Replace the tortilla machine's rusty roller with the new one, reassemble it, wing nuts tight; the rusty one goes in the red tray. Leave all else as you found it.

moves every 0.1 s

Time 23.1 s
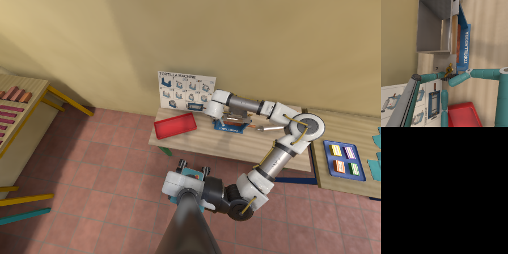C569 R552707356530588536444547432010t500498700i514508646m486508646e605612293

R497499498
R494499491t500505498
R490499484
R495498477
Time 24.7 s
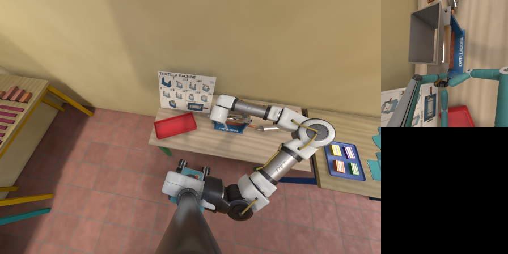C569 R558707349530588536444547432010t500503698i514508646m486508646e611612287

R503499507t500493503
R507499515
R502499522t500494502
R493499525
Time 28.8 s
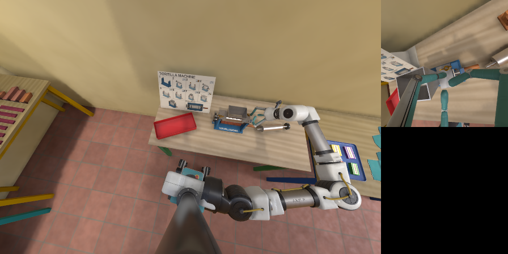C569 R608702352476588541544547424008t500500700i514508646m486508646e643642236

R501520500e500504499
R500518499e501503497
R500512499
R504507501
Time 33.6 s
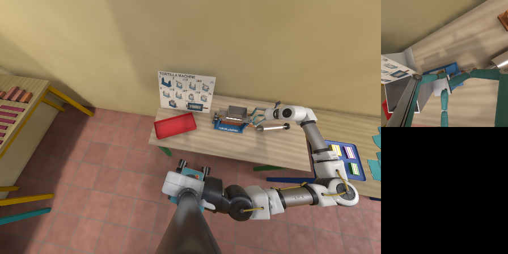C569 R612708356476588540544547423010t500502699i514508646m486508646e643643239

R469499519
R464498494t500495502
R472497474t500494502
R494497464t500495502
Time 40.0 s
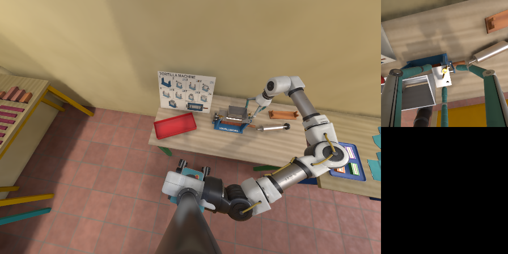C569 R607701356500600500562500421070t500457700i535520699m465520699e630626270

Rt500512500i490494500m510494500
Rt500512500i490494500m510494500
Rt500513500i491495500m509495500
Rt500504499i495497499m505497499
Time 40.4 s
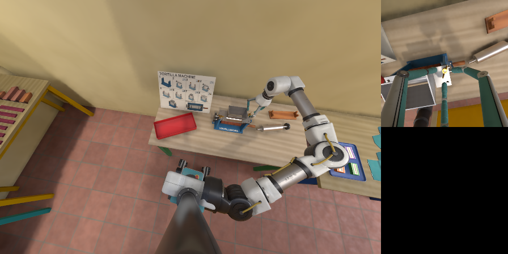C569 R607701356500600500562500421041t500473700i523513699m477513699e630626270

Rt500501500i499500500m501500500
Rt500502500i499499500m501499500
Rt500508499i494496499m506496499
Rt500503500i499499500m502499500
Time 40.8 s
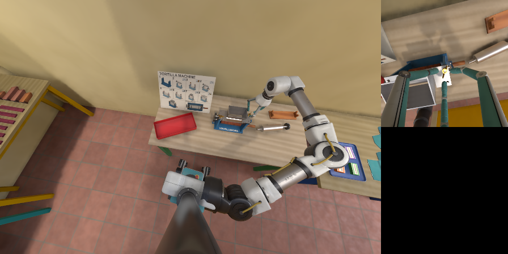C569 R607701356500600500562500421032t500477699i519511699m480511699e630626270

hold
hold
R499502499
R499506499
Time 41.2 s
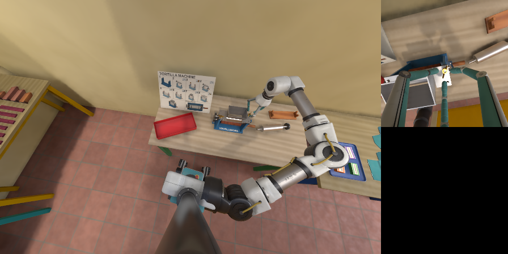C569 R607701356500600500562500421035t500476700i521512699m479512699e630626270

R499512499
R499516500
R499517500
R499515499
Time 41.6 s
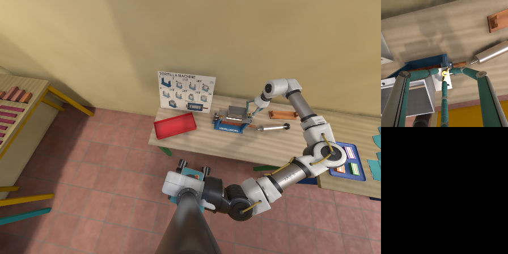C569 R607707356500600500562500421035t500476700i521512699m479512699e630628270

R499510499
hold
hold
Rt500503500i498499500m502499500
Rt500505500i496498500m504498500
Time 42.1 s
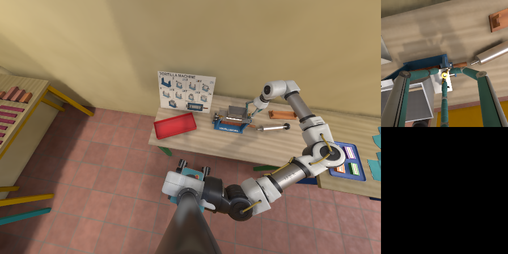C569 R607709356500600500562500421035t500476700i521512699m480512699e630629270

Rt500505500
Rt500505500i496498500m504498500
Rt500505500i496498500m504498500
Rt500505500m504498500
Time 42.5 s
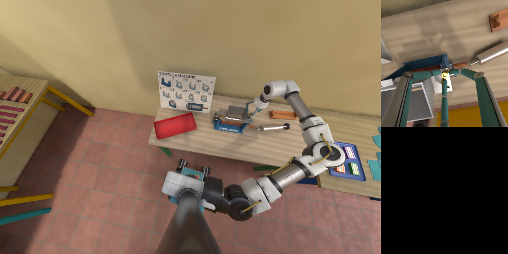C569 R607709356500600500562500421022t500483700i516509699m485509699e630629270

Rt500505500i496498500m504498500
Rt500505500i497498500m503497500
Rt500501500i496498500m503497500
Ri496497500m500499500
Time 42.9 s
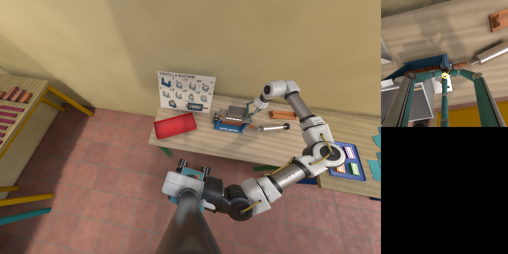C569 R607709356500600500562500421015t500487700i513508700m488507700e630629270

Ri496497500m499500500
Rt500504499i498498499m503498499
Rt500509497i493495497m509495497
R498499499t500507498i495496497m507496498
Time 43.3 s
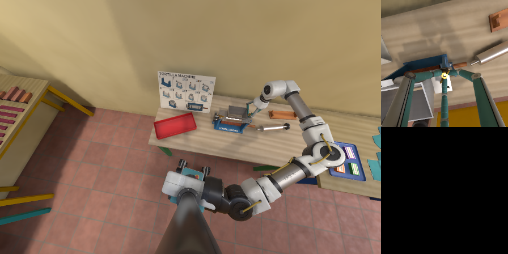C569 R607709356500600500562500421013t500487700i512508700m489507699e630629270

Ri493495497
Rt500506498i493494497m505496498
hold
hold
R499490499
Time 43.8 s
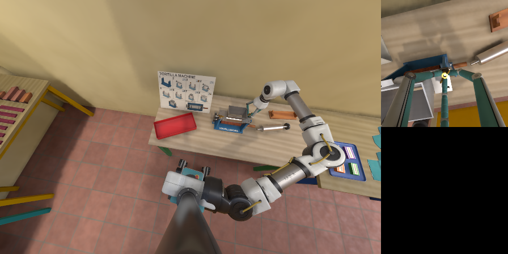C569 R607709356500600500562500421013t500488699i512508699m490506699e630629270

R498480498
R496465491
R493457479
R489461461e510486469
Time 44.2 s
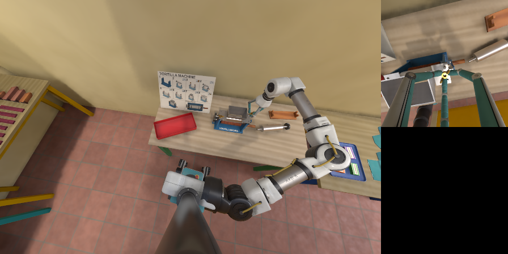C569 R606699353500600500562500421013t500488699i512508699m490506699e631626268

R485472445
R482488434
R481501429
R480513430t500507498i492493497m506495498
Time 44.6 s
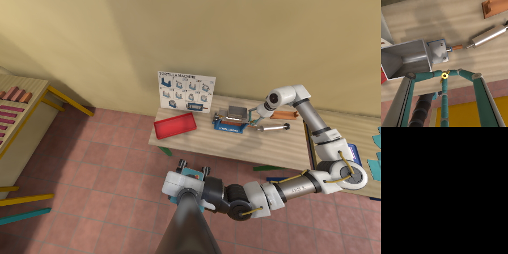C569 R602695333500600501562500421013t500488699i512508699m490506699e636625254

R481523432t500508497i491492496m507494497e517520450
R482535438t500507498i493492497m506495498
R484544444i493493497m506496498
R485553453t500506498i494493497m505496498
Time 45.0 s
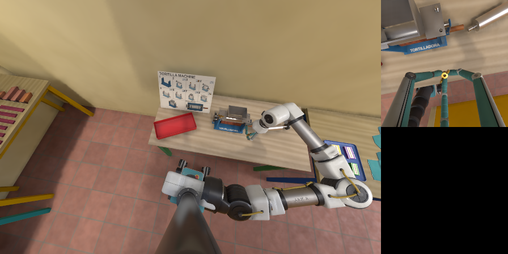C569 R596706314500600501562500421012t500487700i512507699m490506699e641632239

R488560460
R490565469e506525480
R492569476
R494570482
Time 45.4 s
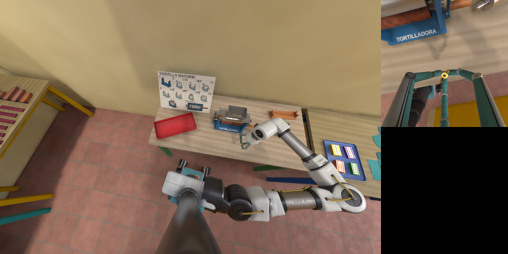C569 R594724306500600500562500421012t500487699i512507699m490506699e643640233

R495568487t500508498i493493497m506496498
R497560492t500509497i492493496m507495497e501522502
R497549496i491492496m508494497
R498535498
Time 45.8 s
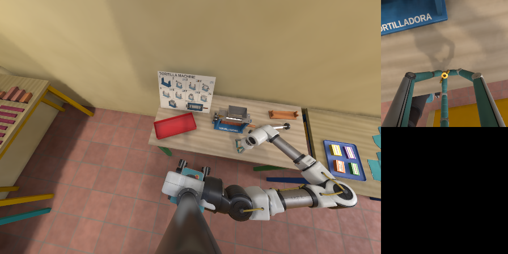C569 R593746302500600500562500421012t500487699i512507699m490506699e643646235

R499523499
R499514499
R499508499t500506498i494495497m504497498
R498504499t500502499i498498499m501499499
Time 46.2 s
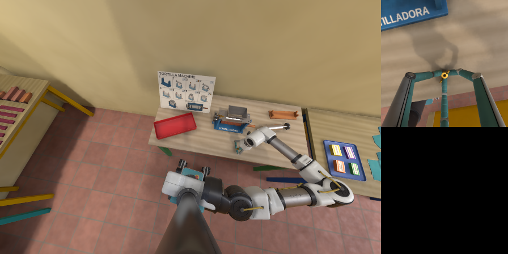C569 R593751302500600500562500421012t500487699i512507699m490506699e643648236

Rt500499500i501500500m499500500
Rt500499500i501500500m499500500
R499499500t500498500i502501500m498501500
Rt500498500i502501500m498501500
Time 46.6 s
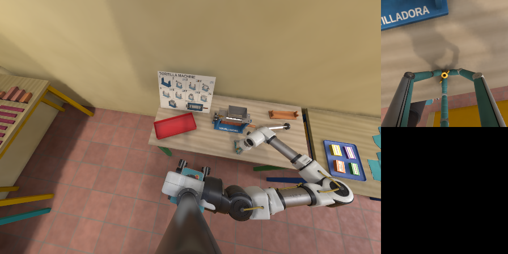C569 R593752302500600500562500421017t500485700i514508699m488507699e644648236

Rt500494500i505503500m494503500
Rt500491500i508504500m491505500
Rt500493500i506503500
hold
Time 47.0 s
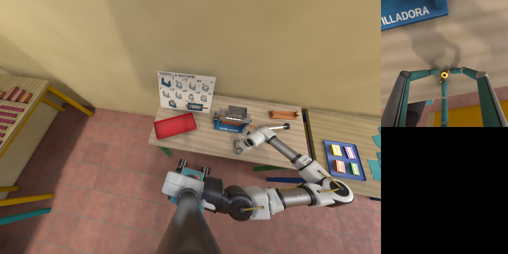C569 R593752302500600500562500421034t500476700i521512699m480512699e644648236

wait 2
R499495499
R499490499
R498484499
R498477499500501500500
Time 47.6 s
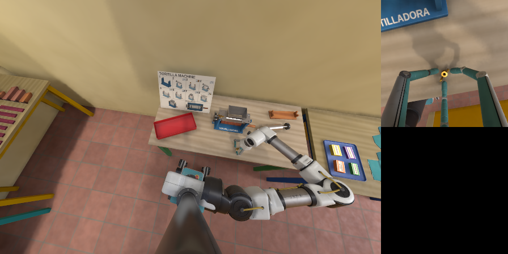C569 R593749302500600500562500421035t500476700i521512699m479512699e644648235

R498464500500505500500
R498450501500509500500
R496438503500513500500
R494432505500515500500e498483495
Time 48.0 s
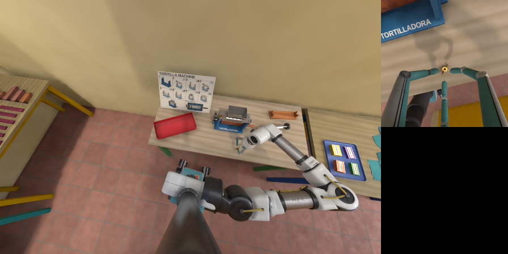C569 R593736302500600500556500417035t500476700i521512699m479512699e644645232

R491430510499517500500e497477505
R489430513499519500500
R484432518499520500500
R481434523500521500500
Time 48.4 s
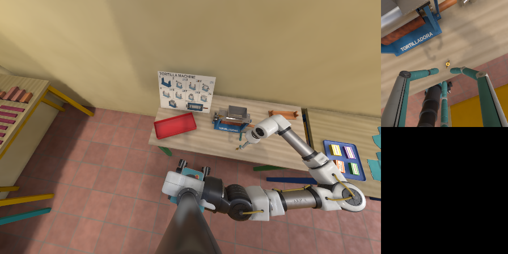C569 R590715307499600500538500408035t500476700i521512699m479512699e643638236

R476438530500521499500
R472444535500522499500e484464541
R467451541500523500500
R463459546500523500500
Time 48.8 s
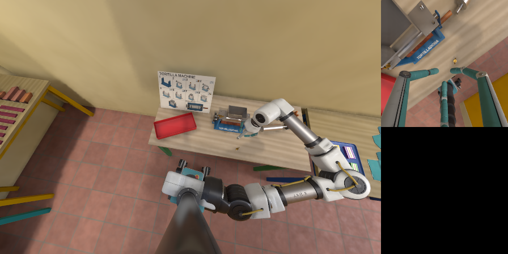C569 R582697317500600500515500401035t500476700i521512699m479512699e638627249

R460468550500522500500
R458476553500521500500
R456485555500520500500
R456493556501519500500e463483554
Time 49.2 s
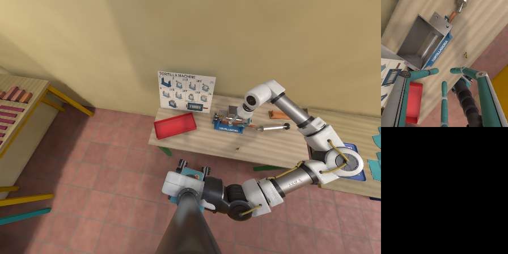C569 R570688333500600499491499400035t500476700i521512699m479512699e628617267

R457503555501518500500
R460513551501518500500
R469525540501518500500
R478532527501516500500
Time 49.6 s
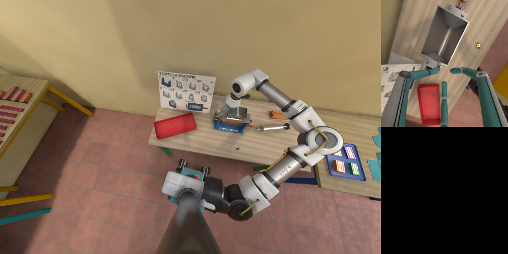C569 R558691349500600499472499404035t500476700i521512699m479512699e616615283

R488530514501511500500
R494523505501506500500
R498514501
R499508499
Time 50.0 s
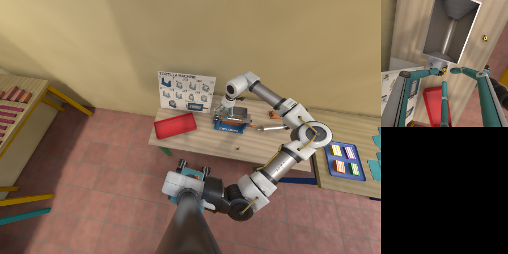C569 R555700353500600499462499407035t500476700i521512699m479512699e614618287

R499504499
hold
hold
hold
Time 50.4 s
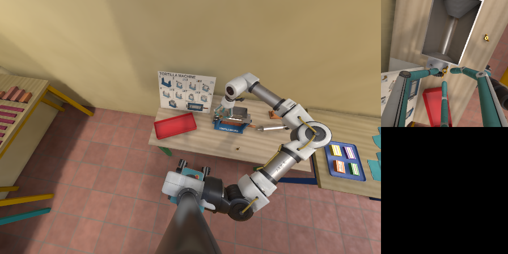C569 R556701353500600500462500407035t500476700i521512699m479512699e614619287

hold
R498501499
R499505499
R499511499
R499516499
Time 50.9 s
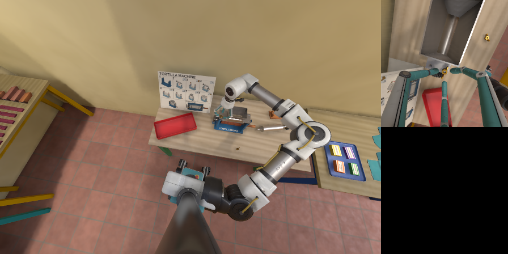C569 R556703353500600500462500407035t500476700i521512699m479512699e615619288

R499518499
R499516499e501506502
R499510499
hold
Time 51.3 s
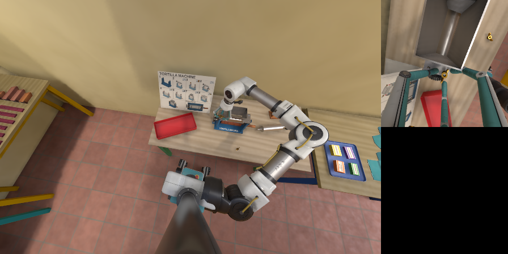C569 R556708353500600500462500407035t500476700i521512699m479512699e615621288

hold
Rt500503500i498499500m502499500
Rt500505500i496498500m504498500
Rt500505500
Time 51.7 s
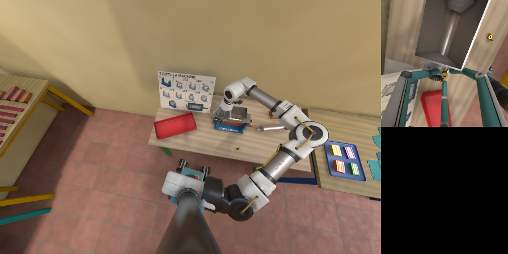C569 R556708353500600500462500407029t500480700i518511699m481511699e615621288

Rt500505500i496498500m503498500
Rt500505500i496498500m503498500
Rt500505500i496498500m503498500
Rt500505500i496498500m503498500
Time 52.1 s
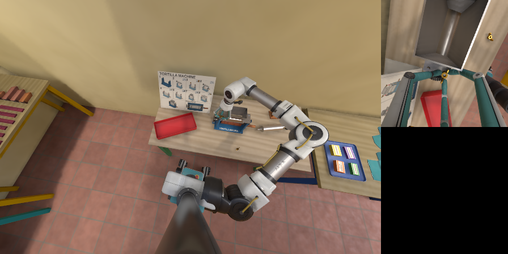C569 R556708353500600500462500407019t500485700i514508699m485508699e615621288

Rt500505500i496498500m503498500
Rt500500499i496498500m503498500
Rt500500499i501500500m504498500
R498499499
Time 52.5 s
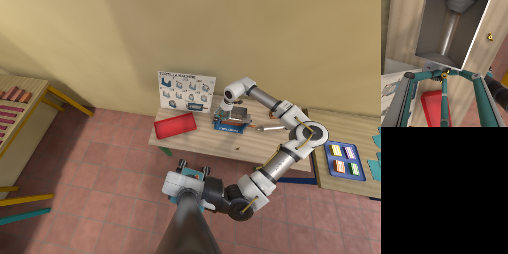C569 R556708353500600500462500407015t500485699i512508700m488507699e615621288

Rt500501500m504498500
Rt500500501m504498500
Rt500501500i498499500m501499500
Rt500505498i493496498m506497498
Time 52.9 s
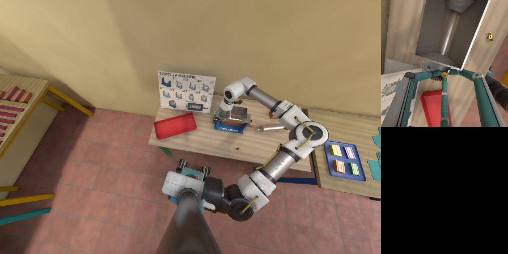C569 R555708353500600500462500407014t500486700i513508700m490506700e615621288

Rt500504498i494496498m504497498
Rt500505499i494496498m505497498
Rt500505499i494496498m506496498
Rt500506498i493495497m507496497
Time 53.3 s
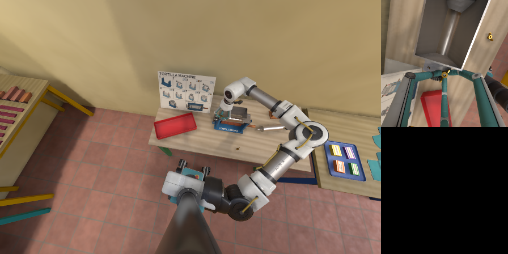C569 R555708353500600500462500407012t500487699i512508699m491505699e615621288

Ri492495497m508496497
hold
hold
R499490499t500506498i492494497m508496497
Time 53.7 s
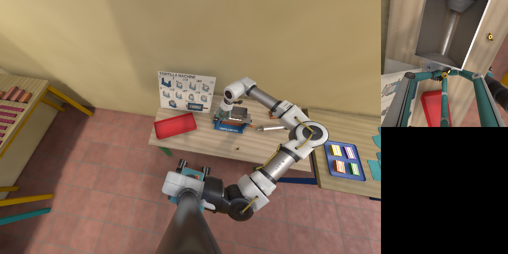C569 R555708353500600500462500407012t500487699i512508699m491505699e615621288

R499481497
R498472486m509496497
R496470471i491494497
R495478453
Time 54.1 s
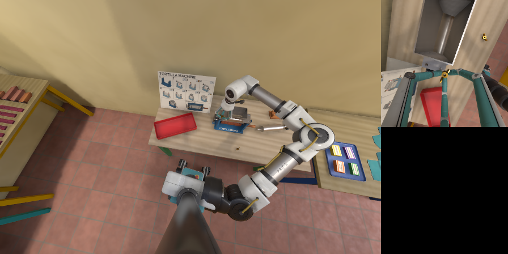C569 R555701348500600500462500407012t500487699i512507699m491505699e616618285

R494489441t500507498i490494496
R494504434m509495496e523497467
R494516434
R494529438
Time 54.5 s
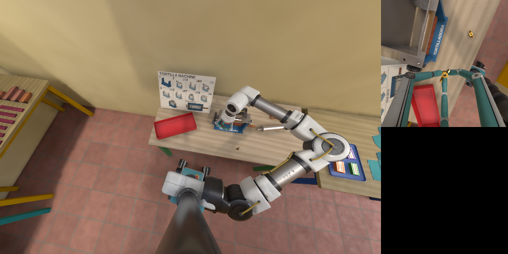C569 R554702329500600501462501407011t500487699i512507699m492505699e622616276

R494540445i489493496m510495496
R495550454
R496557462e510522498
R496562471
